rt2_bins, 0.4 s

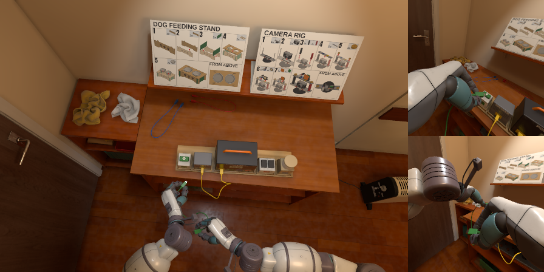R 728 -64 967, 25 60 -76, 95 2 32, 4, tips 22 39 153, 24 72 155, 9 56 79. L 929 -41 984, 49 -53 -69, -81 -56 -15, 0, tips 22 -45 152, 24 -73 154, 9 -56 78. Base. Camera 677 -56 2181, 36 -12 -93, -31 -95 1

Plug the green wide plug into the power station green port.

0 166 101 68 148 120 125 255 128 128 128 128 128 128 128 128 128 142 130 78 112 136 183 255 128 128 128 128 128 128 128 128 128 128 128 128
